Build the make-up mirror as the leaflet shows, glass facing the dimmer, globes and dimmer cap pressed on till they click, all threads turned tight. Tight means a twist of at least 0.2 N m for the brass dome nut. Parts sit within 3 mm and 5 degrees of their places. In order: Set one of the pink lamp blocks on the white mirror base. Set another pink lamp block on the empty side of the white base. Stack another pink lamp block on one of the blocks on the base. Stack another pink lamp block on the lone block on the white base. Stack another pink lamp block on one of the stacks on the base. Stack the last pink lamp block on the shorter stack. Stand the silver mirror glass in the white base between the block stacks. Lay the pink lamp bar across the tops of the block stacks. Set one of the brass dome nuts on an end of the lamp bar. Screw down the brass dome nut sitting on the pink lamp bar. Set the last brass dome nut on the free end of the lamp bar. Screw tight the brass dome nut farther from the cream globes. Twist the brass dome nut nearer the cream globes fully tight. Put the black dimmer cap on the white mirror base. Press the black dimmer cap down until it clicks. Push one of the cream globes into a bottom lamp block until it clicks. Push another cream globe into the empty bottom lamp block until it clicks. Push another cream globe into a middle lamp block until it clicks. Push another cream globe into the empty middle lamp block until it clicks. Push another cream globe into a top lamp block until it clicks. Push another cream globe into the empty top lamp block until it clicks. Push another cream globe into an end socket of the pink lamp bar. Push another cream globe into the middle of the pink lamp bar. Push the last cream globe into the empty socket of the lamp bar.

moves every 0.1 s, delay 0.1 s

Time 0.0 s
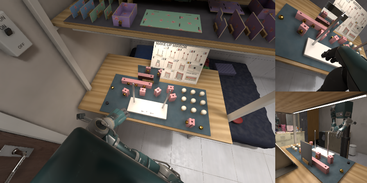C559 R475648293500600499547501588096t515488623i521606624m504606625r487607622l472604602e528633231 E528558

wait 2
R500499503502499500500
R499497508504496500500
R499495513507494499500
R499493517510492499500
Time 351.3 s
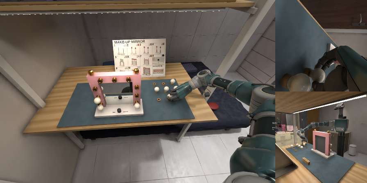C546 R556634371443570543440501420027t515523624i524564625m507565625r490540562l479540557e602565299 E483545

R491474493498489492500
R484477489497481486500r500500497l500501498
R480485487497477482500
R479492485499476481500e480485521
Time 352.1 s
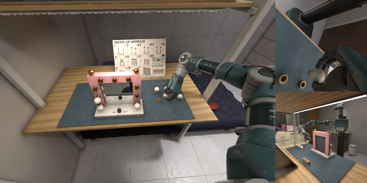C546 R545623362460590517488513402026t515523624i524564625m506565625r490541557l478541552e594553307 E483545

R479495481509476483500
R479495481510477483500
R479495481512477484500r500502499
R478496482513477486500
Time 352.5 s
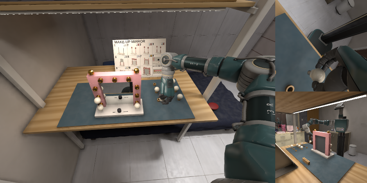C546 R537621353480596519532524408026t515523624i524564625m506565625r490542556l478541551e588546311 E483545

R477496483514477488500
R477496484515477489500
R475496485517477490500
R474497486518477491500
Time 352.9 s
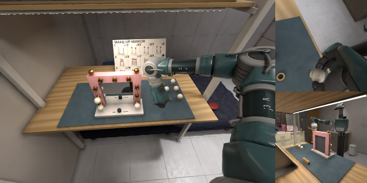C546 R528620347488593534565533431026t515523624i524564625m506565625r490543555l478541551e582541314 E483545

R473496486519477493500e483488507
R473496484519478496500
R472494483520478498500
R471495483521479500500
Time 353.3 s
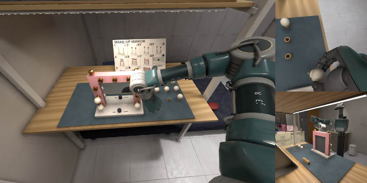C546 R517618342481582554585542467026t515523624i524564625m506565625r490543555l478541551e575537317 E483545

R472494487519481502500
R476495492516484504500
R483496501511489504500
R490498507507493502500
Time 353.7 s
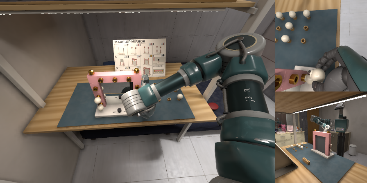C546 R507615339465567565588548499026t515523624i524564625m506565625r490543555l478541551e570537319 E483545

R495499507
hold
hold
hold
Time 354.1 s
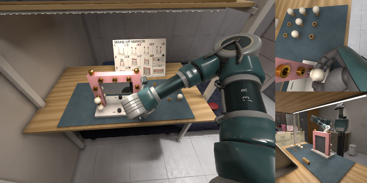C546 R504615341459562567587550507026t515523624i524564625m506565625r490543555l478541551e569538319 E483545

R500499502501498500500
R500500505502496500500
R500500507503495500500
R499500507503495500500t500514497e505498498
R499500506
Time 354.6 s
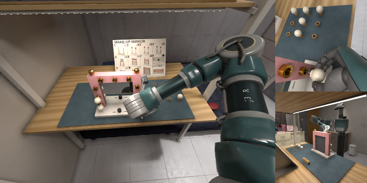C546 R503615344455560566586549513026t515523624i524564625m506565625r490543555l478541551e571538319 E483545

R499500505
R499500503
R499499502
R499499501
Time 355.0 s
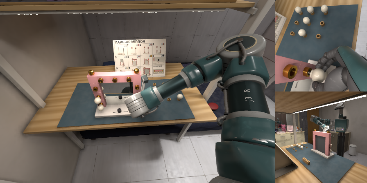C546 R503615346454559566586549515026t515523624i524564625m506565625r490543555l478541551e571538318 E483545

hold
hold
hold
R499500500
R499500501
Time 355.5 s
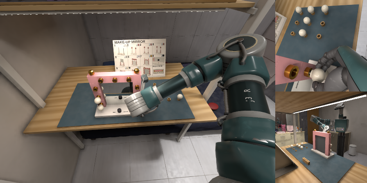C546 R503615347454559566586549515026t515523624i524564625m506565625r490543555l478541551e571538319 E483545

R499500502
R499499503
R499499503
R499500503
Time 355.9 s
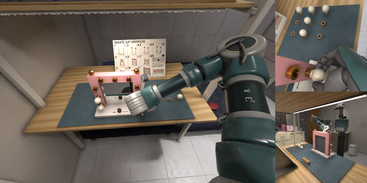C546 R503615348454560566586549515026t514523624i524564625m506565625r490543555l478541551e571538319 E483545

R499500503
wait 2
R499501500
R499501499
R499501497
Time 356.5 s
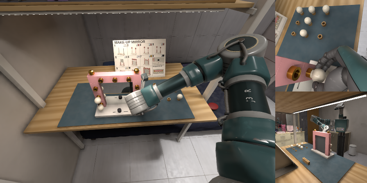C545 R503615348454559566586549515026t514523624i524564625m506565625r490543555l478541551e572538319 E483545

hold
hold
Rt500511498i499495499m501496499
R499500500t500504500i500498500m500499500
Rt500499500i500501500m500501500
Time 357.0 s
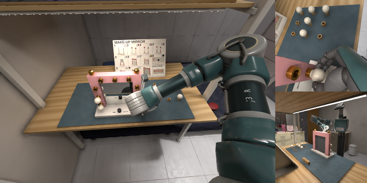C546 R503615348454559566586549515027t515522625i524564625m506565625r490543555l478541551e572538318 E483545

Rt500499500
R499500499t500498500i500502500m500502500
R499500497t500498500i500503500m500503500
R502497490t500495500i500508500m500508500r500499501l500499501
R506494483499501500500t500491500i500513500m500513500r500499502
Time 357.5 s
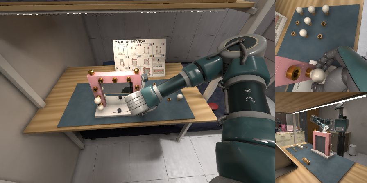C546 R503615347454559566586549515033t515520625i524567625m506568625r490543555l478541551e572538318 E483545

R515489478495507499500t500489500i500515500m500515500r500498506l501498505
R525487479490515497500t500493500r500499504l501499504e510488492
R532489491483524496500i499506500r500498507l501498504
R535493503478530497500r500499505l500500504
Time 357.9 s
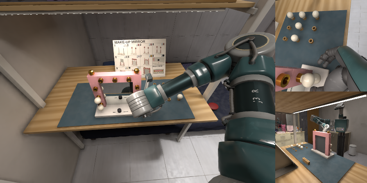C546 R510612340462565566588548503057t515510625i524582625m506582625r490541560l478539555e575535316 E483545

R536496512475533500500r500499505
R535498516476533503500r500500502
R534500517477533507500r500500501l501500501
R534503518478534510500l501500501
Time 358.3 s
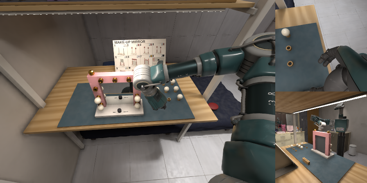C546 R528611344492587548573538443059t515509625i523584625m506584625r490540566l478539559e585536312 E483545

R533505518481534514500
R533506517484533516500
R532506516487533519500
R532506515489534520500e523514483
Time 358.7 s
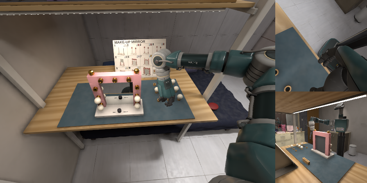C546 R540613351492596528535529411059t515509625i523584625m506584625r490540566l479539559e591542308 E483545

R533506514493534521500
R533505514496533522500
R533505513499533523500
R533505514502534523500
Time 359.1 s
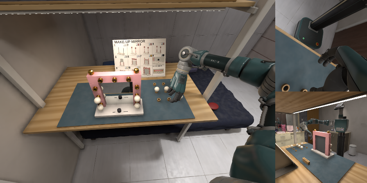C546 R553615357475594524480519404059t515509625i523584625m506584625r490540566l479539559e602548300 E483545

R533506515504534522500
R533507515506533521500
R530510514508530519500
R525513512508526516500
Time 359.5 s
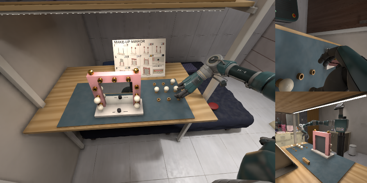C546 R568618366462580547428506431059t515509625i523584625m506584625r490540566l479539559e614556284 E483545

R516516508506518511500
R508516504504510505500
R502511501502504502500
R500504500
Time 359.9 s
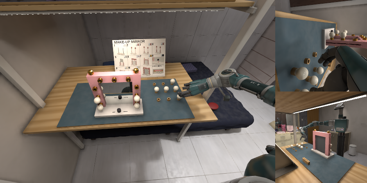C546 R575624370465571561414500450059t515509625i523584625m506584625r490540566l479539559e616558281 E483545

hold
hold
hold
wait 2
R498499498
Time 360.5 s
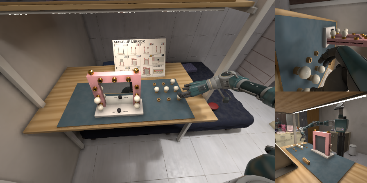C546 R575625371464571561414500450059t515509625i523584625m506584625r490540566l479539559e616558281 E483545

hold
hold
hold
R497509501t500504500i500495500m500495500
R495520503501501499500
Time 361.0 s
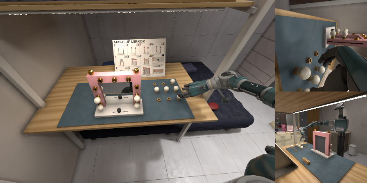C546 R575625371464571561414500450059t515509625i523584625m506584625r490540566l479539559e616558281 E483545

R494524505m500495500
R496520504t500504500i500495500m500495500e492503514
R498513502t500504500i500495500m500495500
R499506501i500495500m500495500
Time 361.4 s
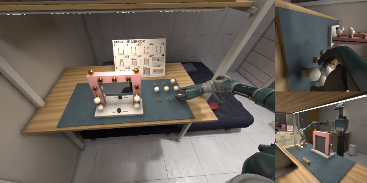C546 R573634373465570562413501450048t515514625i523577625m506577625r490540566l479539559e613560286 E483545

R499503499t500504500i500495500m500495500
Rt500505500i500495500m500495500
R499499498t500505500i500495500m500495500
Rt500505500i500495500m500495500
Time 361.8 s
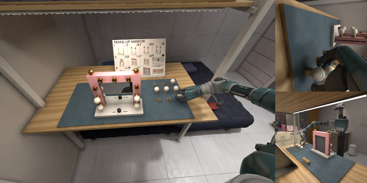C546 R573636373465570562413501450039t515518625i523572625m506572625r490540566l479539559e612560287 E483545

Rt500506500i500495500m500495500
Rt500506500i500495500m500495500
Rt500502500i500499500m500495500
Rt500505499i500498499m500498499
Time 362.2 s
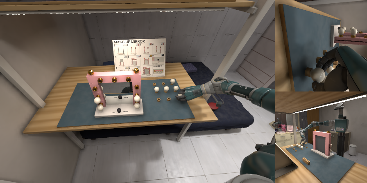C546 R573635373465570562413501450029t515523625i524567626m506567626r490540566l479539559e612560287 E483545

Rt501510497i500496498m500497498r500500498l500500499
Rt501514496i499494498m500496497r500500497l500500497
Rt501511497i499495499m500496498
R499498499r500500497
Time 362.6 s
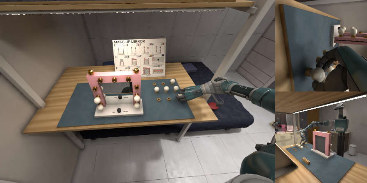C546 R573635373465570562413501450027t515525624i524567625m506566625r490540564l479539558e612560287 E483545

R499493499i499494499m500495499r500500497l501501498
R499488498l501501498
R499481498r500500497l501501498
R497476497501499499500r500500497l500500498
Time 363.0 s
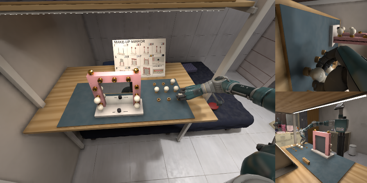C546 R573633373465570562413501450027t515525624i523567625m506566625r490540561l479540555e614559285 E483545

R487474494503496497500t500511498m500495498l500500498
R478474490506493494500r500501497l500500498
R470478486509490491500i499493498l500501498
R470484485509490491500t501512497
